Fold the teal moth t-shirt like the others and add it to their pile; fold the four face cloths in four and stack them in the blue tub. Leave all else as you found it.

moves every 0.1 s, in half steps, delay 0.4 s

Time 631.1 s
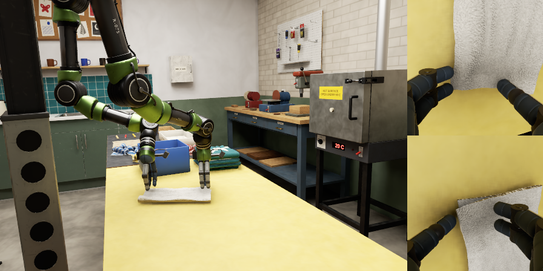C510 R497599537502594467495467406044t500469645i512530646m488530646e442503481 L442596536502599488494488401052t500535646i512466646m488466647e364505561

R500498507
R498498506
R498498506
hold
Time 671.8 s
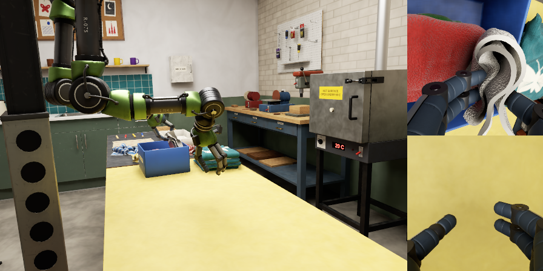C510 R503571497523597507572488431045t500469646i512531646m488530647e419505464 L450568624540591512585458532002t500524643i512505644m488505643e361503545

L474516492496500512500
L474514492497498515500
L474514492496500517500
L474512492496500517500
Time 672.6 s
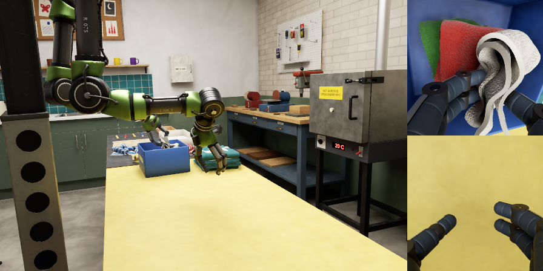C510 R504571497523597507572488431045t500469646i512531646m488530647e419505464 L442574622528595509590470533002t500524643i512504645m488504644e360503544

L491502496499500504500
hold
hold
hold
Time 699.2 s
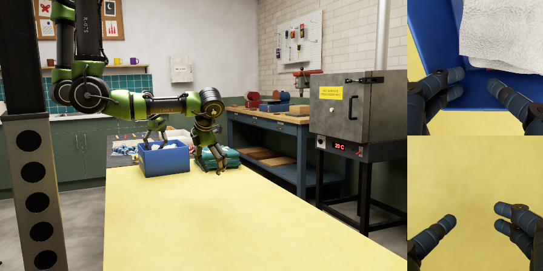C510 R504572497523597507572488431045t500469646i512531646m488530647e419505464 L437573603483599495598517507026t500522645i512479647m488479646e361504552

L509464494502510494500
L512466489501516491500
L513470485501520488500
L516470484502524487500
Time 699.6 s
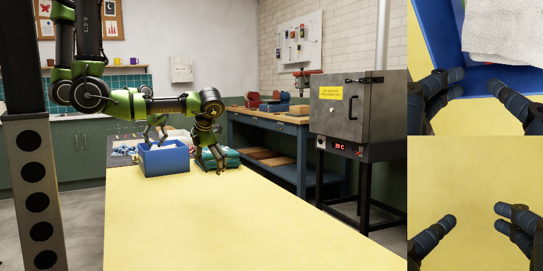C510 R504571497523597507572488431045t500469646i512531646m488530647e419505464 L438567603486599496599514505026t500522645i512479647m488479646e360504551

L516472484502524487500
L516472484502524490500
L516476484502522490500
L514480487501518491500
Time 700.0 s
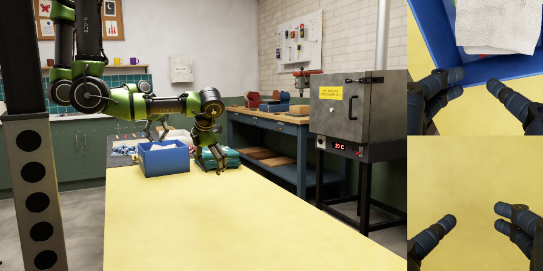C510 R504572497523597507572488431045t500469646i512531646m488530647e419505464 L441561601492600498600508495026t500522645i512479647m488479646e359504551

L510484490500514493500
hold
L502494497499504497500
hold
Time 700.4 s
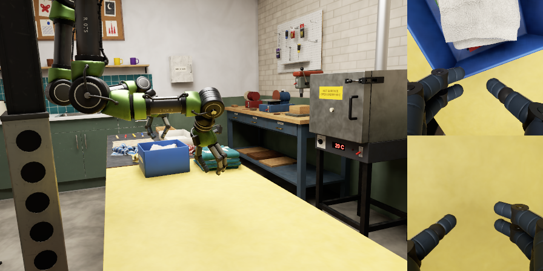C510 R504571497523597507572488431045t500469646i512531646m488530647e419505464 L444558599497600500598503483026t500522645i512479647m488479646e359504550

L498498499
hold
hold
L497498486501508498500t500509500i500491500m500492500
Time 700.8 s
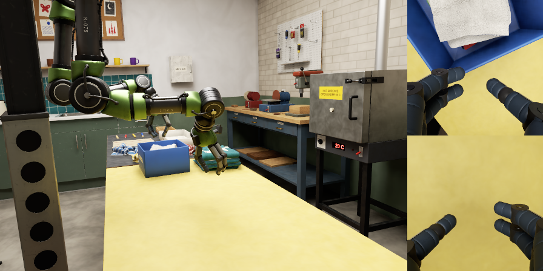C510 R504571497523597507572488431045t500469646i512531646m488530647e419505464 L445556598500600500598500478026t500522645i512479647m488479646e358504550

L498496472501516498500t500517500i500483500m500483500
L496496453502526497500i500484500
L493496439502534497500
L492496431502538497500
L494494428503540495500
L494494428503540495500
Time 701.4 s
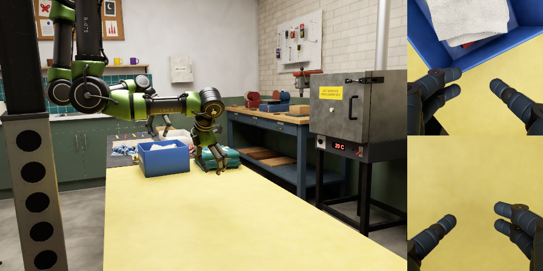C510 R504572497523597507572488431045t500469646i512531646m488530647e419505464 L445556596500600501597500474040t500529646i512473647m488473647e358503550

L493496429503540495500
L493496429502540497500
L493496429502540497500
L494494428502540497500
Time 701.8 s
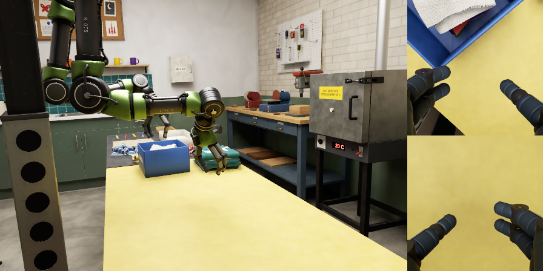C510 R503571497523597507572488431045t500469646i512531646m488530647e419505464 L444555584503600503588498452060t500539645i512463647m488462646e351502549

L495494431503538495500
L494496435502536497500
L494496442501532496500
L496498453499526497500
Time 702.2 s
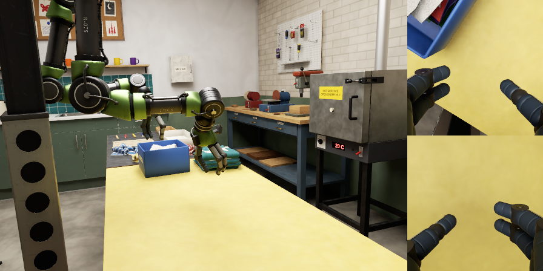C510 R503571497523597507572488431045t500469646i512531646m488530647e419505464 L444554572506600504574498433060t500539645i512463647m488462646e346501552

L497498466499520497500
L498498479
hold
hold
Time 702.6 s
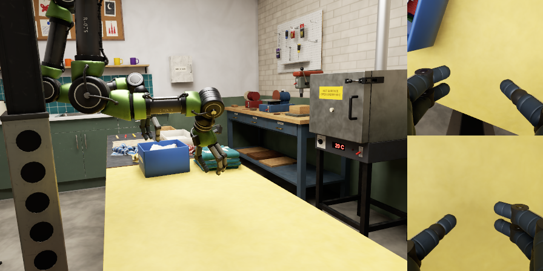C510 R503571496523597507572488431045t500469646i512531646m488530647e419505464 L443554562509600504560498420060t500539645i512463647m488462646e344500554

L498500499500500500500
hold
hold
hold
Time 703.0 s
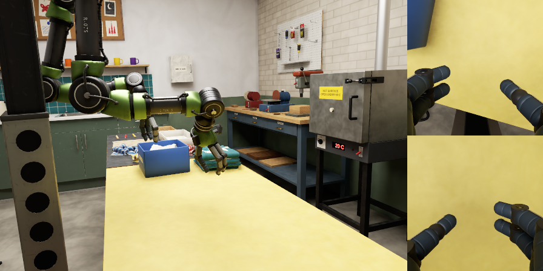C510 R503571497523597507572488431045t500469646i512531646m488530647e419505464 L443554558510599503553497415060t500539645i512463647m488462646e343500556

L498500513500502500500t500496500i500504500m500504500
L499500529501504498500t500495500i500505500m500505500
L500500549503504499500t500495500i500505500
L498502562504506498500t500499500i500501500m500501500
L500502570504506498500t500493499i500505499m500505499
L498504574504508498500t500498500i500502500m500503500
L499502575504508498500t500492498i500506499m500506499
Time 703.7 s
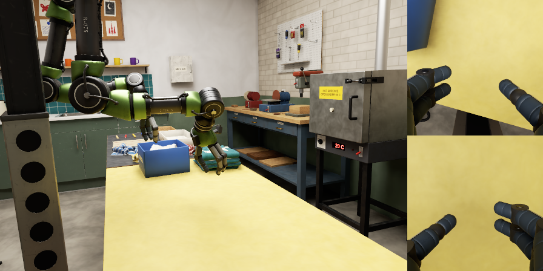C510 R503571497523597507572488431045t500469646i512531646m488530647e419505464 L443554560510599503552497415055t500536645i512465647m488464646e344500555

L499502575504508498500t500501501i500500501m500500501
L500502573504508498500
L500504573506506499500t500503501
L500504573506506499500i500499500
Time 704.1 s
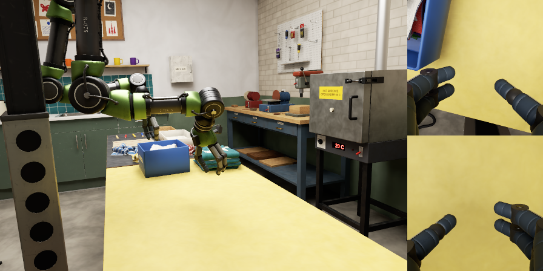C510 R503571496523597507572488431045t500469646i512531646m488530647e419505464 L443554571512599505549498413045t500531645i512469646m488469646e348501551

L499502575504506498500
L498502574504508498500
L498504574504508498500
L498506574506508499500
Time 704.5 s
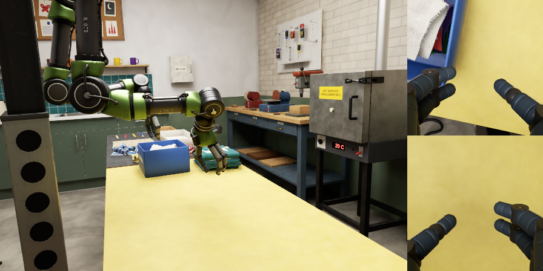C510 R504571497523597507572488431045t500469646i512531646m488530647e419505464 L443555585513599506545500411046t500532646i512469647m488469647e357503550

L498506574506508499500
L499508572503508499500
L499510572502506501500
L499514572502506501500
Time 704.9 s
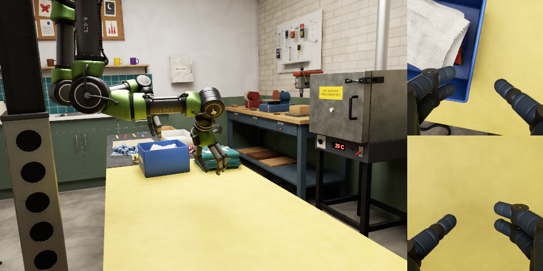C510 R504571497523597507572488431045t500469646i512531646m488530647e419505464 L444555596515599507541501409046t500532646i512469647m488469647e363504552

L499516572502506501500
L499516572502508501500
L500518570502508501500
L498518569502508501500
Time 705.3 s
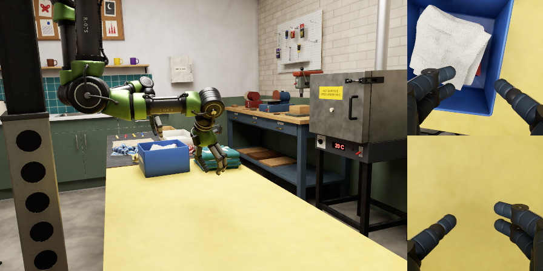C510 R504571497523597507572488431045t500469646i512531646m488530647e419505464 L444557609516598508537502407046t500532646i512469647m488469647e370505557

L498522569502508501500
L499528565502508501500
L500536556501508503500
L500546539499508504500
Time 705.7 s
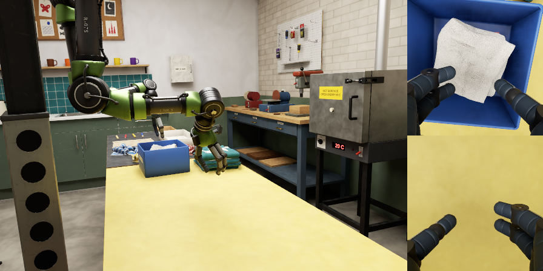C510 R503571497523597507572488431045t500469646i512531646m488530647e419505464 L444560622516598508533503406046t500532646i512469647m488469647e376505565

L500548522499506504500
L499542509498504503500
L498532503499504502500
L499518502499502502500
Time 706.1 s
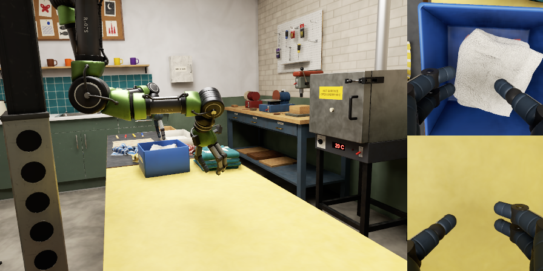C510 R503571497523597507572488431045t500469646i512531646m488530647e419505464 L444566634515599508528503404046t500532646i512469647m488469647e383504576

hold
hold
hold
hold
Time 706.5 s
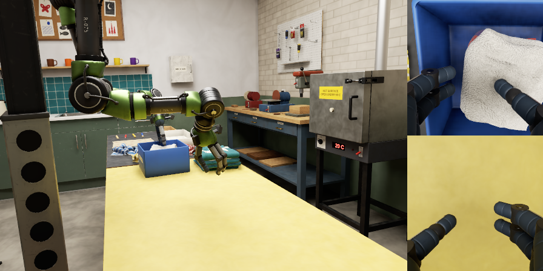C510 R503571497523597507572488431045t500469646i512531646m488530647e419505464 L444573636513599506525503403046t500532646i512469647m488469647e385503579

L499502497
L499504497
L498508499
L498510499
L498512499
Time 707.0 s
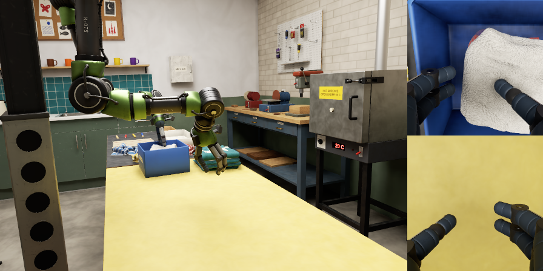C510 R503571497523597507572488431045t500469646i512531646m488530647e419505464 L444574636513599506525502403046t500532646i512469647m488469647e385503579

L498514499
L498514499
L498514499
L498512499
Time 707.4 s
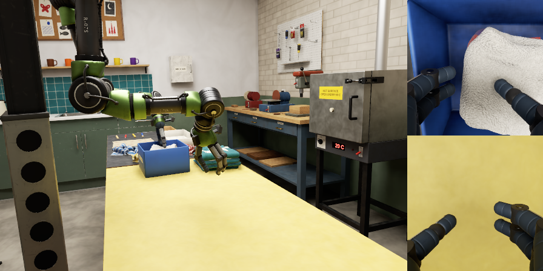C510 R503571497523597507572488431045t500469646i512531646m488530647e419505464 L444575636513599506525502403046t500532646i512469647m488469647e385503579

L498512499
L498514499
L498512499
L498508499
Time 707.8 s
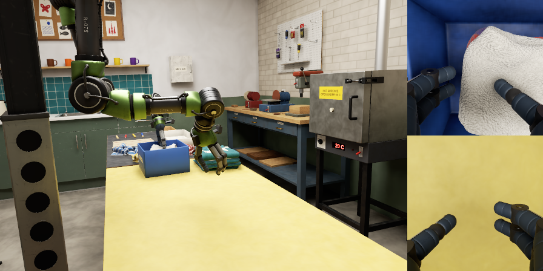C510 R503571497523597507572488431045t500469646i512531646m488530647e419505464 L444578636513599506525502403046t500532645i512469647m488469647e386503580

L498506499
Lt500501500
hold
hold
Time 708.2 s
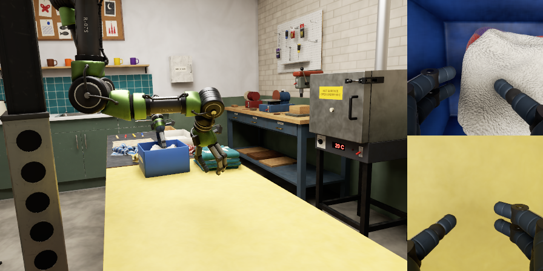C510 R503571497523597507572488431045t500469646i512531646m488530647e419505464 L444580636513599506525502403046t500532645i512469647m488469647e386502580

hold
Lt500496500i500505500m500505500
L499502497t500495500
Li500505500m500506500
L499504497t500495500i500505500m500506500
L499502497t500495500i500505500m500506500
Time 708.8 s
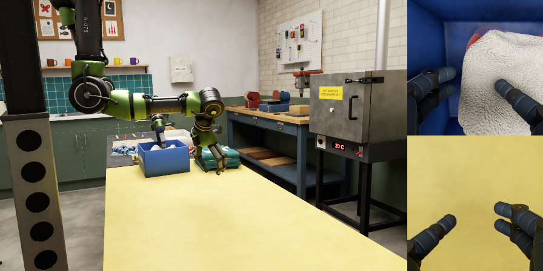C510 R503571497523597507572488431045t500469646i512531646m488530647e419505464 L444581636513599506525502403046t500532645i512469647m488469647e386502581

L501502496t500495500i500505500m500506500
L500500493t500495500i500505500m500506500
L501500491t500495500i500505500m500506500
L500498490t500495500i500505500m500506500
